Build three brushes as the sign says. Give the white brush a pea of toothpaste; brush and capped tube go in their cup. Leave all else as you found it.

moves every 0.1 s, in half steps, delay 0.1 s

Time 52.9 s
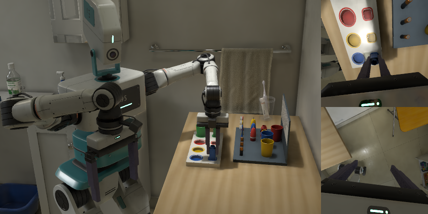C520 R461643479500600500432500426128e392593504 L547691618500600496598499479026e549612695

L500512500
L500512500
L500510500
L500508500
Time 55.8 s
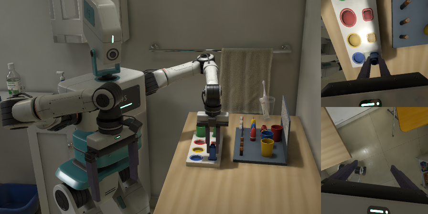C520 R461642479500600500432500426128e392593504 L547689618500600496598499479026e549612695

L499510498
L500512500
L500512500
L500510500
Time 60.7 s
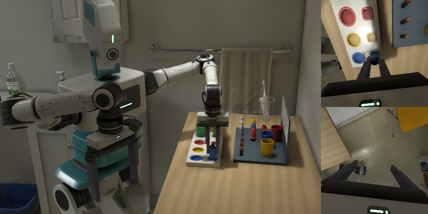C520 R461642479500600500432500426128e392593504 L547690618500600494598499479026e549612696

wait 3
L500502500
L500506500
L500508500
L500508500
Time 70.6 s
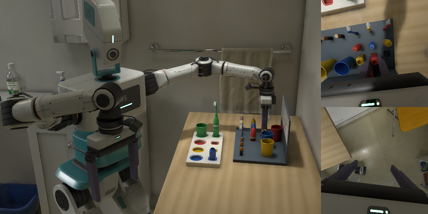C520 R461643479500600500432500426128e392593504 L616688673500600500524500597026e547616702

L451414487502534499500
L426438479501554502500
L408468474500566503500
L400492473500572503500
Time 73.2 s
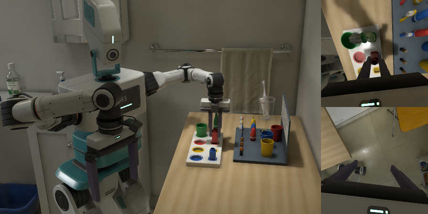C520 R461643479500600500432500426128e392594504 L555688655500600500598500479026e527631725

L500510500
L500510500
L500510500
L500508500
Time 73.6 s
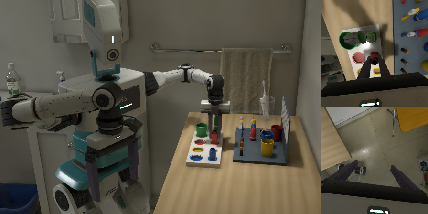C520 R461643479500600500432500426128e392594504 L555690655500600500598500479026e527631725

L500508500
L500510500
L500510500
L500506500
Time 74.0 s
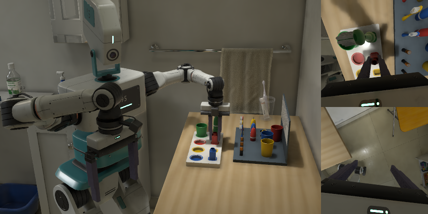C520 R461643479500600500432500426128e392594504 L555693655500600500598500479026e527631725

hold
L500502500
hold
L500500500
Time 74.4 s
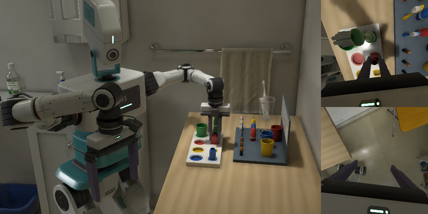C520 R461643479500600500432500426128e392594504 L555693655500600500598500479026e527631725

L500500500500500500512
hold
hold
hold
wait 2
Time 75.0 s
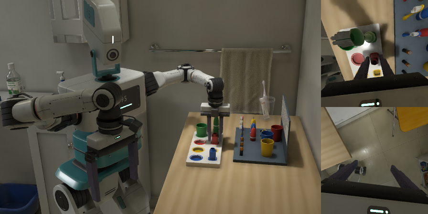C520 R461643479500600500432500426128e392594504 L555693655500600500598500479038e527631725

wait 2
L500472500
L501440502
L504414502500496500500
L514404501500488497500
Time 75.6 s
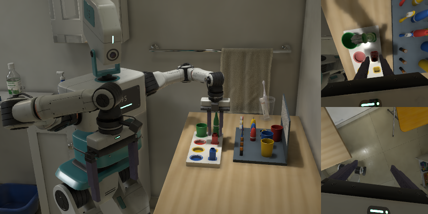C520 R460643479500600500432500426128e392594504 L555684656500600499598500479038e527630725

L545426503498466491500
L576460505494442487500
L593484507491432484500
L596494507488430484500
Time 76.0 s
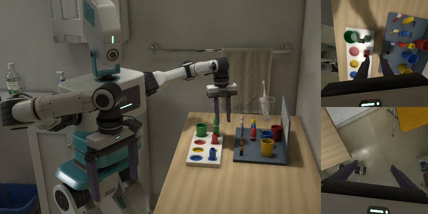C520 R461643479500600500432500426128e392594504 L567671656508600497599493511038e530627723

L596498507486430483500
L596498507483430483500
L596498507480430483500
L596498507478430484500
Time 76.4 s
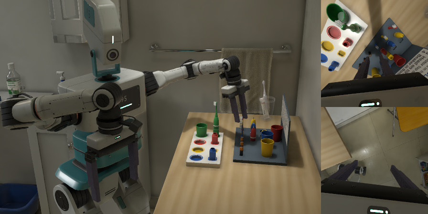C520 R461643479500600500432500426128e392594504 L588670658522597494578487562038e532626721

L596498507476432484500
L593500507474434485500
L576514505478448487500
L554526504484462490500
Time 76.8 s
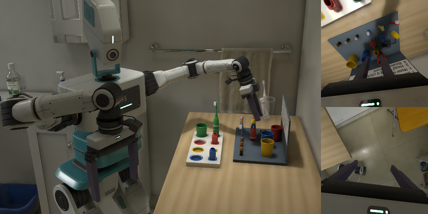C520 R461642479500600500432500426128e392594504 L608670659535593491537495593038e534624719

L530526504490478495500
L513520499495492497500
L504512499
hold
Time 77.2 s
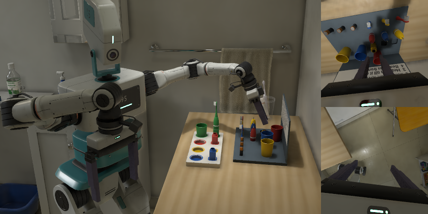C520 R461643479500600500432500426128e392594504 L614675660539591490523501597038e534624719

L500502500
hold
hold
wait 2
L498522501
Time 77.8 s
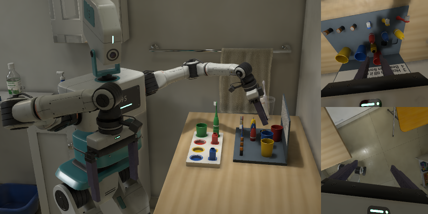C520 R461643479500600500432500426128e392594504 L614675660540591490523501597038e534624719

L498546501503498500500
L498562501
L499566498
L500560500
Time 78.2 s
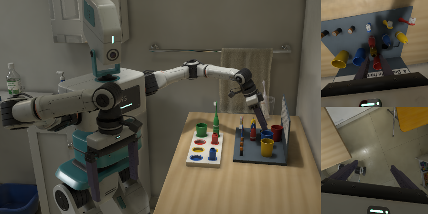C520 R461643479500600500432500426128e392594505 L614684660540591491523499597038e534625719

L500544500
L500522500
L500506500
hold
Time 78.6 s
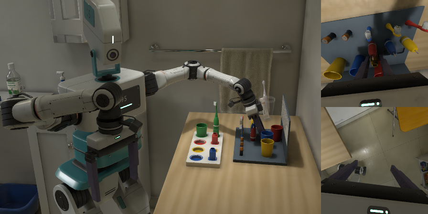C520 R461643479500600500432500426128e392594504 L614694660540591491523499597038e534625719

L500500500500500500483
hold
hold
hold
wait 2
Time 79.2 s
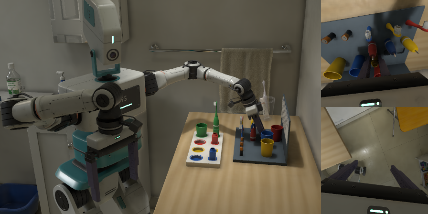C520 R461643479500600500432500426128e392594504 L614694660540591491523499597027e534625719

hold
L500500500500500500492
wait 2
L500472500
L500440500
L496412498500502500500
L489400496501508502500
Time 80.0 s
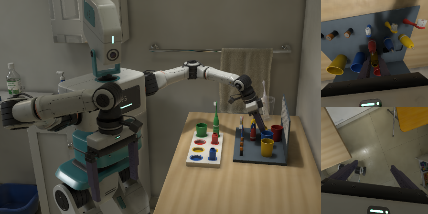C520 R461643479500600500432500426128e392594504 L614688660540591491523500597026e534625719

L458418486505528506500
L425446472508552509500
L408480464509566511500
L399508460506572510500
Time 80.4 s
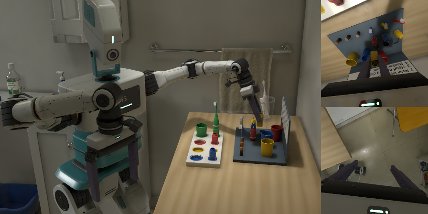C520 R461643479500600500432500426128e392594504 L605670657534593486543498590026e533625720

L397526460502574509504e476518518
L395530461499574508500e478520517
L394530460497574505500e478516517
L394530460494576502500e478518514
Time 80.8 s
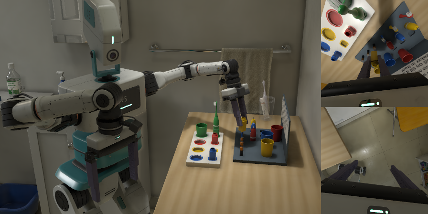C520 R460643479500600500432500426128e392594505 L583673648518595474584499554026e528628724

L394532460491576502500
L399532460487572501500
L417534469489556499500
L442536479492540499500
